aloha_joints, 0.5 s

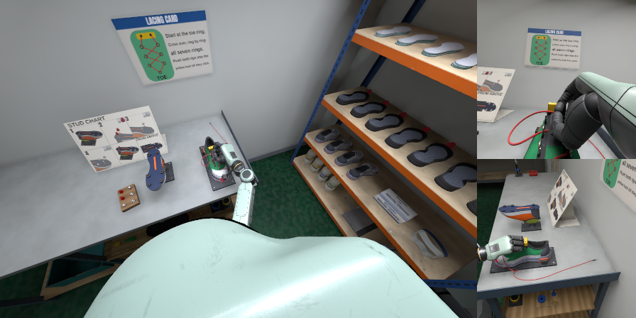R joints 39 3 93 79 -47 -46, 644 -182 120, 71 41 -57, 70 -33 64, 0, tips 23 48 127, 25 65 129, 8 53 84, -13 49 75. Torso joints 712. Base. Camera 94 -35 822, 51 -28 -81, -48 -88 0
[0.675, 0.060, 1.619, 1.374, -0.825, -0.803, 0.00, 0.023, 0.048, 0.127, 0.025, 0.065, 0.129, 0.008, 0.053, 0.084, -0.013, 0.049, 0.075, 0.712, 0.000, 0.000, 0.000]

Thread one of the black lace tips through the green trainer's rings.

[0.686, 0.072, 1.596, 1.386, -0.834, -0.818, 0.00, 0.023, 0.050, 0.127, 0.025, 0.064, 0.129, 0.008, 0.053, 0.084, -0.013, 0.049, 0.075, 0.712, 0.000, 0.000, 0.000]
